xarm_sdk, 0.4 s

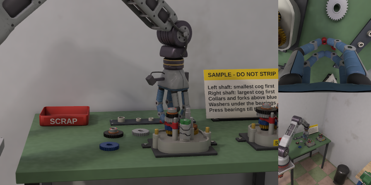R 863 310 42, 0 0 -100, -43 90 1, 10, tips 18 -13 147, 18 13 146, -18 5 143, -18 -6 143. Camera 581 -983 406, 14 97 -21, 99 -14 0
arm.set_servo_cartesian([862.8, 309.9, 41.9, 179.7, -0.1, -154.5])
arm.set_gripper_position(69)
arm.move_thumb(18.0, -13.3, 146.6)
arm.move_index(18.4, 12.8, 146.4)
arm.move_middle(-18.4, 5.2, 143.4)
arm.move_ring(-18.4, -5.9, 143.3)

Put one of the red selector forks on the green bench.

arm.set_servo_cartesian([862.0, 311.5, 19.0, 179.6, 0.1, -154.5])
arm.set_gripper_position(0)
arm.move_thumb(18.1, 1.2, 140.5)
arm.move_index(18.4, -7.9, 136.8)
arm.move_middle(-18.4, -6.0, 137.2)
arm.move_ring(-18.4, 5.7, 137.7)
